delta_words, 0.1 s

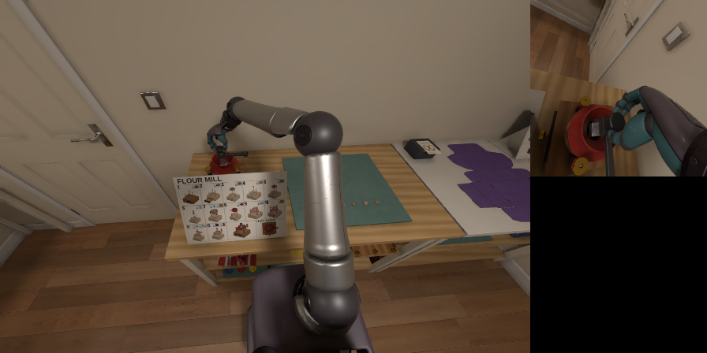R -202 521 609, 0 100 0, -92 0 40, 29, tips 14 24 124, 23 68 125, 6 69 125, -10 40 64, -21 39 58. Base. Camera 759, 0 76 65, 100 0 0

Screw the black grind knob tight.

R up 1 cw 20 close 16t503521494i499490497m500489496r500500497l501500498 B500500500
